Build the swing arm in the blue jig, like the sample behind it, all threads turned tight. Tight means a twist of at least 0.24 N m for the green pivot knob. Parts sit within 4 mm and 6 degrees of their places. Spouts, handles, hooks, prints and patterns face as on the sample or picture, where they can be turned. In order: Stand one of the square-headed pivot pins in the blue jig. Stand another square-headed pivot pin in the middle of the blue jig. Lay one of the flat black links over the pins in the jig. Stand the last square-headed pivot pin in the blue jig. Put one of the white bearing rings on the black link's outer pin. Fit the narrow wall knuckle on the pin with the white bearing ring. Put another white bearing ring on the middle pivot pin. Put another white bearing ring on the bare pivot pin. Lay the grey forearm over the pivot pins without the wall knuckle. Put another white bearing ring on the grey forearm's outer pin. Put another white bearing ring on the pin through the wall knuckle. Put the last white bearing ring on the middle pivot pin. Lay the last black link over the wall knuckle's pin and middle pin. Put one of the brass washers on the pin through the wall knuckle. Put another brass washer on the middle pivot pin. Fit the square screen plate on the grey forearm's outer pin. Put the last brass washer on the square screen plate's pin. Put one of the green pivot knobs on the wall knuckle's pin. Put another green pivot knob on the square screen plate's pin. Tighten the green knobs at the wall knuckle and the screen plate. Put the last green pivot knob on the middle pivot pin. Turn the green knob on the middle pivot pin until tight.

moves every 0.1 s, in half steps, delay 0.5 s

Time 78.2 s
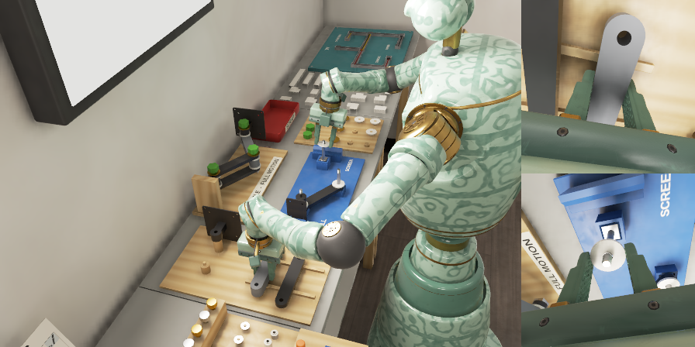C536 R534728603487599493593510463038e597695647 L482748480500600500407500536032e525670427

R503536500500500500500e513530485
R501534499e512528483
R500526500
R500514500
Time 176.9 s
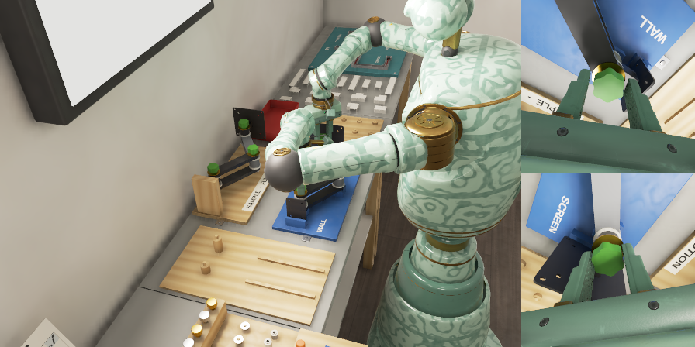C536 R533723602500600500408500460033e582655654 L511726543500600500500500400041e501657473

R501498499500384500500 L501500499500614500500
R501498499500384500500e506526500 L501500499500614500500
R500500500500386500500 L500500500500614500500
R500500500500386500500 L501500501500614500500
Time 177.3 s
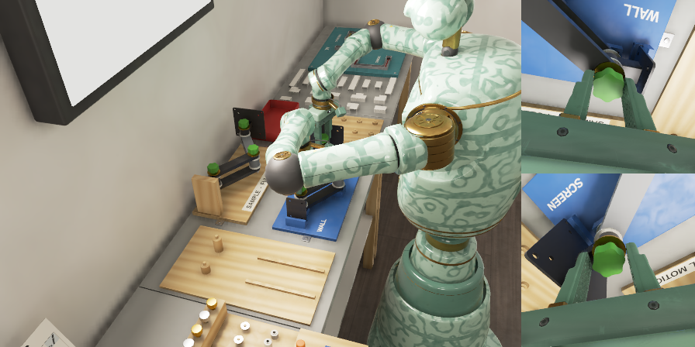C536 R533723602501600500440500420041e582657654 L511726543500600500453500412033e501658472

R500500500500386500500 L501500501500614500500e506526500
R501498499500386500500 L501500499500614500500
R501500499501386499500e503526494 L501500499500612500500
R501500499501386499500 L500500500500612500500
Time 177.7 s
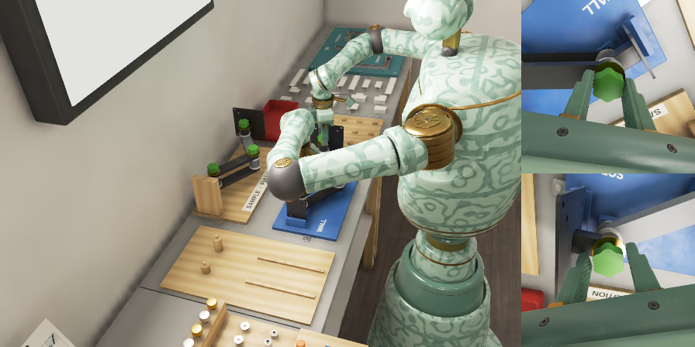C536 R533723602500600500518500402041e583661654 L511726543500600500404500473033e502662472

R500500500500384500500 L500500500500614500500
R500498500500384500500 L500500500500614500500
R501500499500384500500 L500500500500614500500
R501500499500386500500e503528492 L500500500500614500500
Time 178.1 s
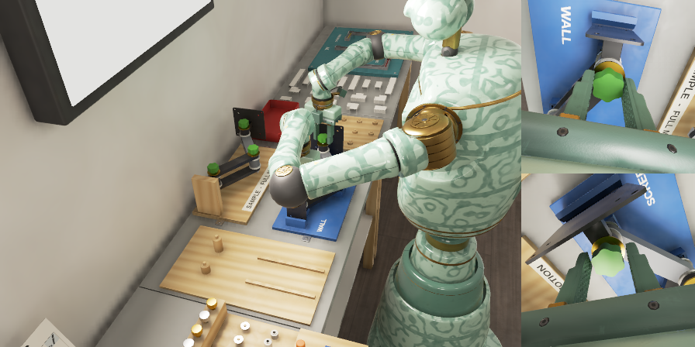C536 R533723602501600499584499446041e584666654 L511726543500600500414500552033e503667472

R501500499500386500500 L501500499501614499500
R500498500500386500500 L503500500500614500500e510530499
R500498500500386500500 L500500500500614500500
R500498500500386500500e505528490 L500500500500612500500
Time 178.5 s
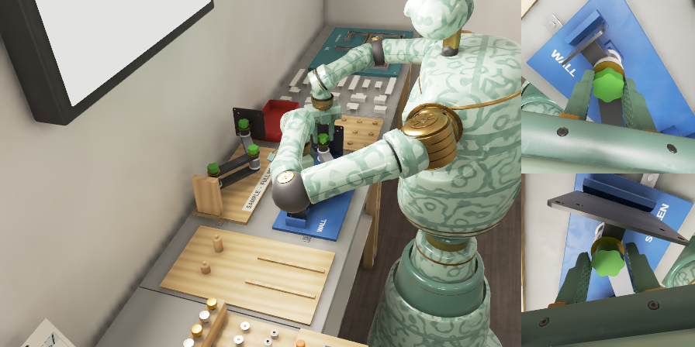C536 R533723602501600500597499525041e584671653 L510726543500600499478501598033e504671472

R500500500500386500500 L500500500500612500500
R500500500500384500500 L501500501500614500500
R500500500500386500500 L501500501500614500500
R501500499500386500500e505532485 L500500500501614499500e513530502
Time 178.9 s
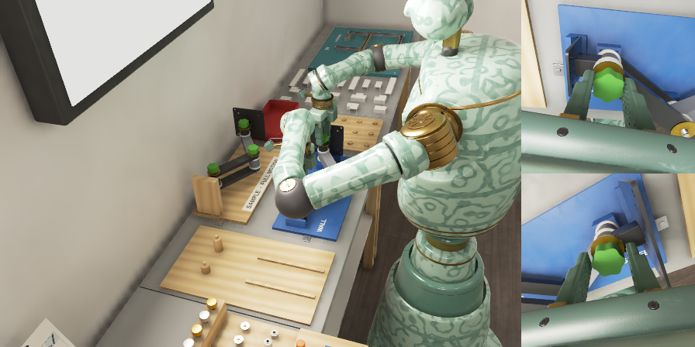C536 R533723602501600500547499588041e585676651 L511726543499600499557501582033e505676472

R501500499500392500500 L500500500501608499500
R500498500500430500500 L500500500500570500500
R500498500
R501500501500496500500
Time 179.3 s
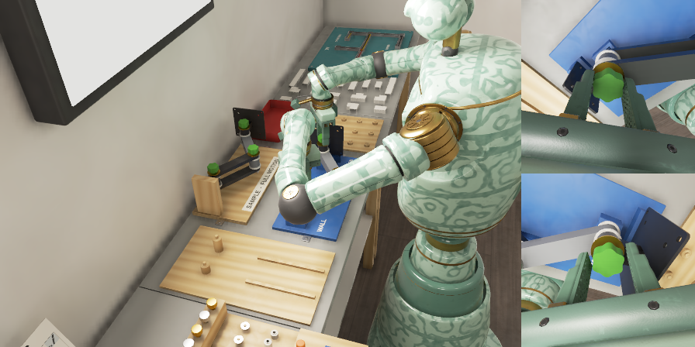C536 R533724602501600500468500595041e586682649 L510726543499600499599501516033e507680472

hold
hold
R500500500500534500460 L500500500500468500510
R500500500500568500500 L500500500500432500509
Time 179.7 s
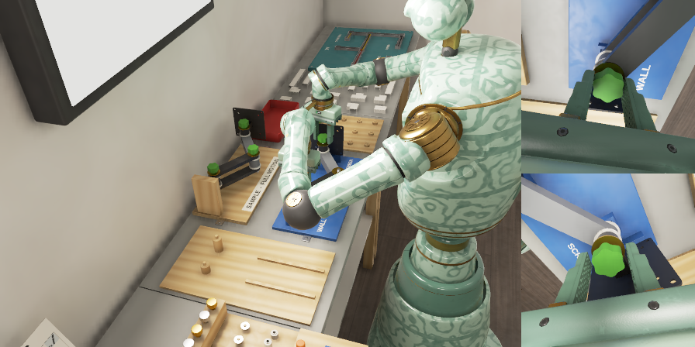C536 R533723602501600500419500559041e587687646 L510726543499600499590500456033e509685473

R500498500501596501500e497478511 L500498500501404501500
R501498499501608501500 L501498499501392501500
R500498500500612500500 L501498499500388500500e492480497
R500500500500616500500 L501500499500384500500
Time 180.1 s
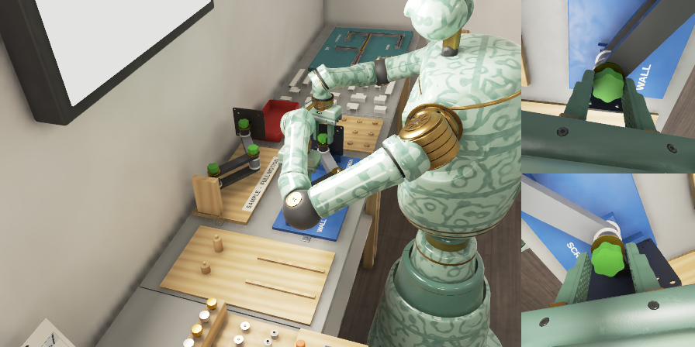C536 R533724602501600500420501560041e587687646 L510726543500600499591500458037e509685473

R500500500501616501500 L503500500500384500500
R503500500501614501500 L500498500500386500500
R501500501500614500500e497478508 L500498500500386500500
R501500501500614500500 L500500500500386500500
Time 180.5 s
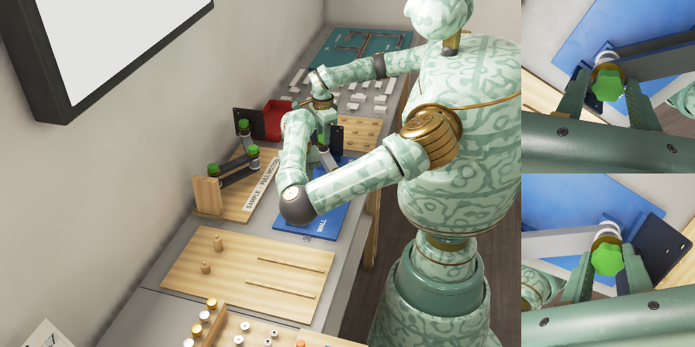C536 R533724602501600500476500597033e586683648 L510726543499600500597501525042e507681472

R501500499501616499500 L503500500500386500500e494484500
R503500500500616500500 L500498500500384500500
R503500500500614500500 L501498499500386500500
R501500501500614500500e497482503 L500498500500386500500
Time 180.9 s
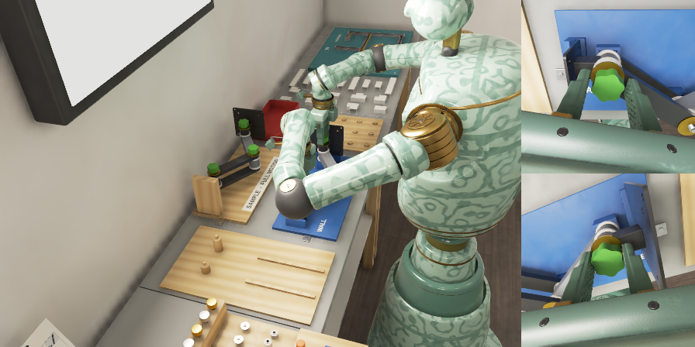C536 R533724602501600500556500583033e585677651 L510726543500600499547501588042e505676472

R500500500501616499500 L500500500500386500500
R501500501500616500500 L500500500500384500500
R503500500500614500500 L501498499500386500500
R503500500500614500500 L503498500500386500500e496484501
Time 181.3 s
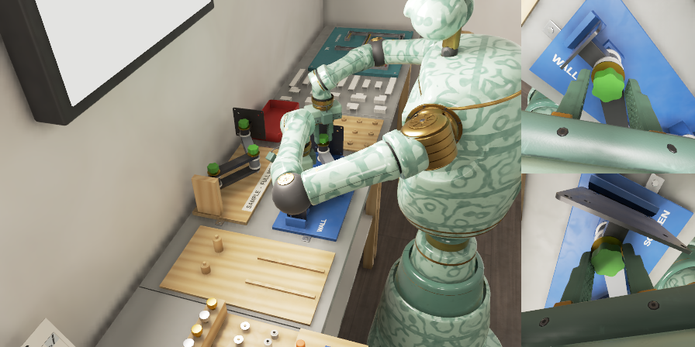C536 R533724602500600499599500516033e585672653 L510726543500600500467500595042e504672472

R501500501500616500500 L501498501500384500500
R501500501500614500500 L501500501500386500500
R501500501500614500500 L500498500500386500500
R501500501500616500500 L501498499500386500500
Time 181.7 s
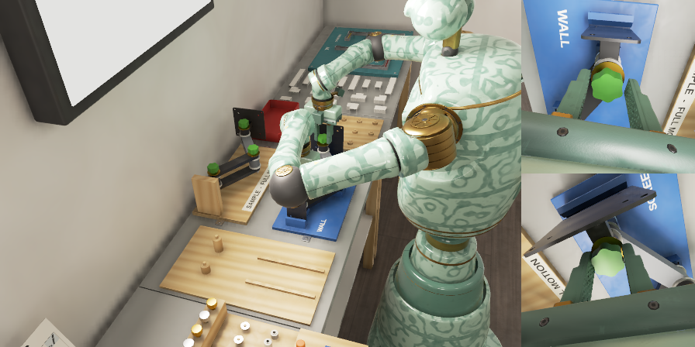C536 R533724602500600500579499438033e584667653 L510726543500600500409500540042e503667472

R501500501500616500500e496482498 L501498499500384500500
R501500501501616499500 L500500500500384500500
R501500501503616500500 L500498500500386500500e499486501
R501500501503608500500 L501500501500394500500
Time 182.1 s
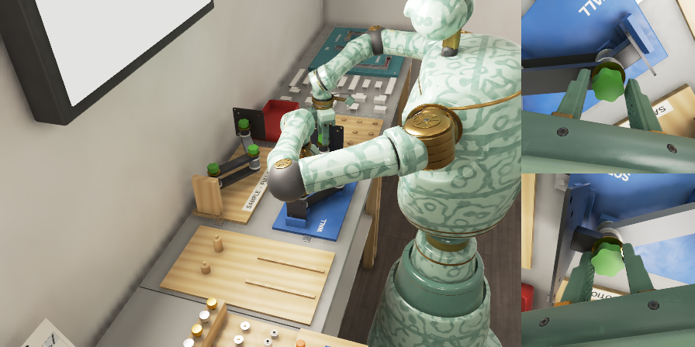C536 R533724602500600499509499400033e583662654 L511726543500600500408500461042e502663472

R501500501500568500500 L501498499500432500500
R501500501500526500500 L500498500500472500500
hold
hold
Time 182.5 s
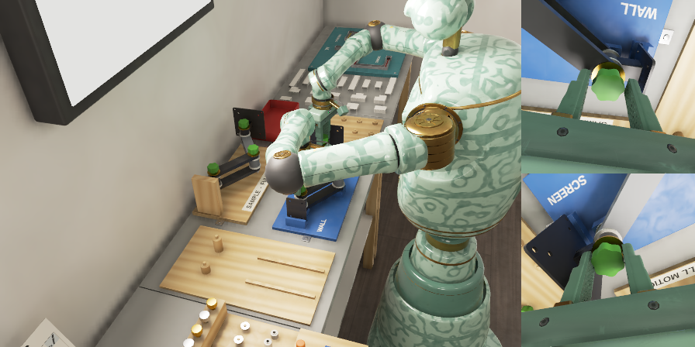C536 R533724602500600499432500427033e582658654 L510726543500600500467500406042e501658473

R503500500501466499510 L503500500500534500460
R503500500501432499508 L503500500500570500500
R501500499500406500500 L501500501500596500500
R500498500500394500500 L501500501501606499500
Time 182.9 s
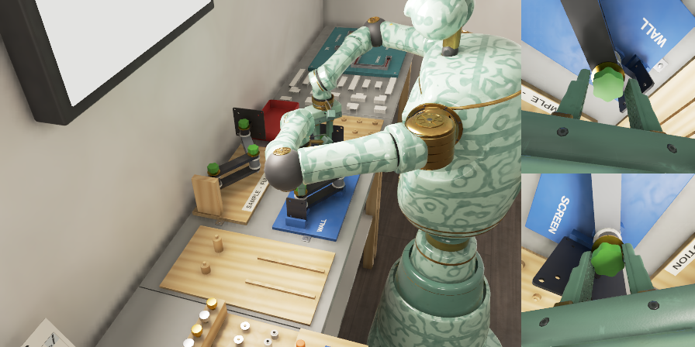C536 R533724602500600500408500460033e582655654 L510726543500600500508500400042e501656473

R500498500500386500500e506528500 L503500500501614499500
R500500500500386500500 L503500500500614500500
R501500499500384500500 L503500500500616500500
R501500499500386500500 L501500499501614499500
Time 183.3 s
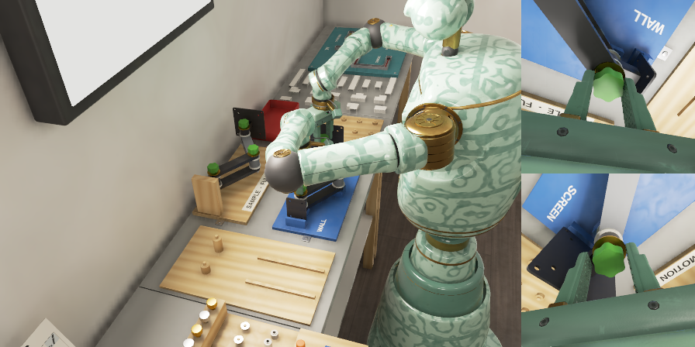C536 R533724602501600500425500434041e582656654 L510726543500600500476500403032e501657473

R501500499500386500500 L501500499501614499500
R500500500500384500500 L500500500500616500500e504526499
R500498500500384500500 L501500501500616500500
R501498499500386500500e503526494 L500500500500614500500
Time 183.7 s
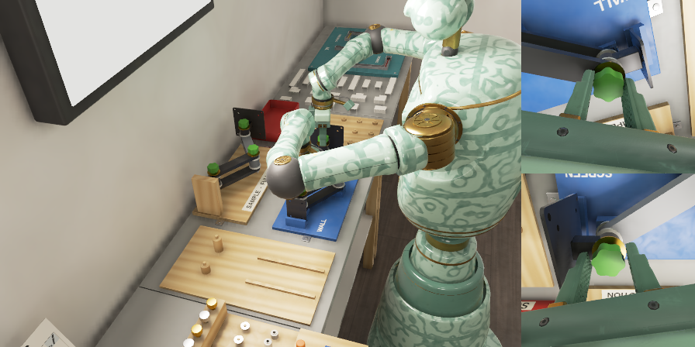C536 R533724602500600499496499400041e583661654 L511726543499600500413499450032e502661472

R501498499500386500500 L501500499500616500500
R500500500501386501500 L501500499500614500500
R500500500501384501500 L500500500500616500500
R501500499500384500500 L500500500500616500500e507526502
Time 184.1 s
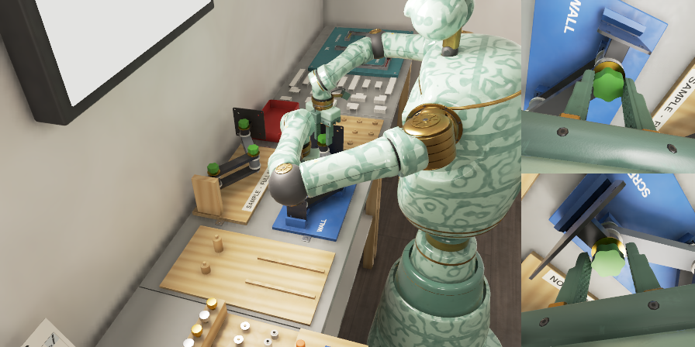C536 R533724602501600499571499430041e584665654 L511726543500600500405500530032e503666472

R501500499501386499500 L500500500500616500500
R500500500500386500500e503528492 L500500500500614500500
R500498500500384500500 L500500500500614500500
R500498500500386500500 L500500500500614500500
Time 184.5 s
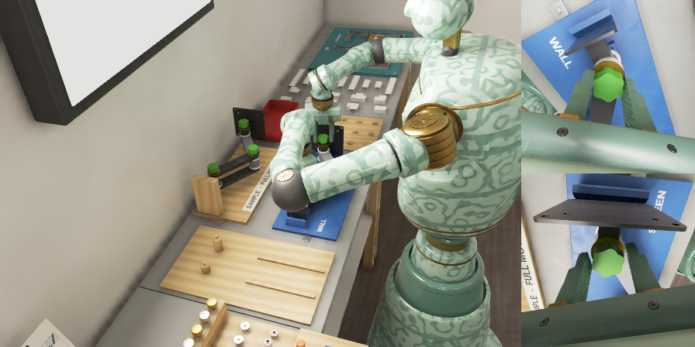C536 R533724602501600500600499504041e584670653 L511726543500600500457500590032e504670471

R500498500500386500500e505528490 L500500500501614501500
R500500500500386500500 L500500500501616501500
R500500500500386500500 L500500500500616500500e511530503
R501500499500386500500 L500500503500616500500
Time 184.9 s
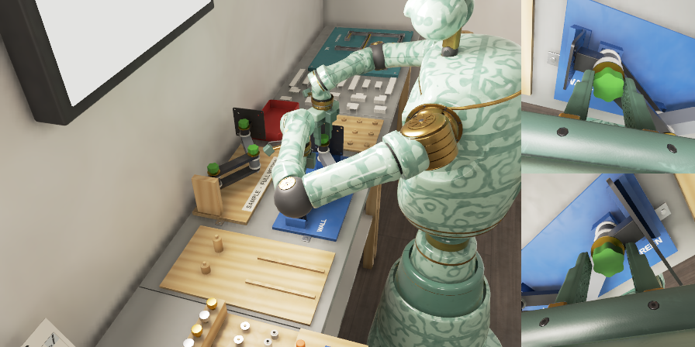C536 R533724602501600500565499576041e585675652 L511726543500600499537501593032e505675472

R501500499500386500500 L501500501501614501500
R500498500500392500500e505530485 L501500501501606501500
R500498500500430500500 L501500501501570501500
hold
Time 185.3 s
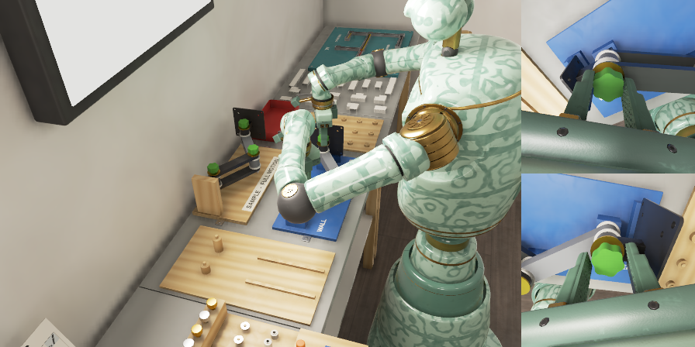C536 R533724602501600500489500599041e586680650 L511726543500600500593500536032e507679471

hold
hold
R501500501501532501460 L500500503501466499510
R501500501501568501500 L500500500501432499509
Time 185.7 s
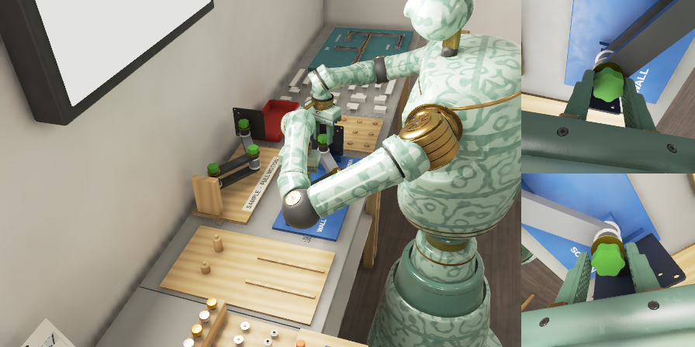C536 R533724602501600500422501563041e586686647 L511726543499600499592500461032e509684472

R501500501500594500500 L500500500501406501500
R500500500500606500500 L500498500501394501500e493482498
R501500501500614500500 L500498500500386500500
R501500501500616500500e498478510 L501498499500384500500
